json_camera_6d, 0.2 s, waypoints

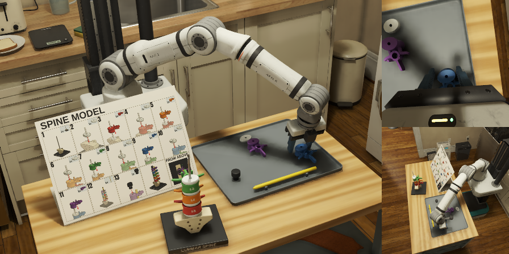R 346 63 1758, -4 63 77, 95 -21 22, 53. Base. Camera 1893, -6 -84 -54
{"arm": {"position": [0.346, 0.063, 1.758], "rotation": [-0.304, -0.745, 0.594, 0.952, -0.212, 0.221], "gripper": 0.053}, "base": [0.000, 0.000, 0.000]}

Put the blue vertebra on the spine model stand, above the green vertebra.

{"arm": {"position": [0.346, 0.063, 1.758], "rotation": [-0.296, -0.747, 0.595, 0.955, -0.208, 0.214], "gripper": 0.013}, "base": [0.000, 0.000, 0.000]}
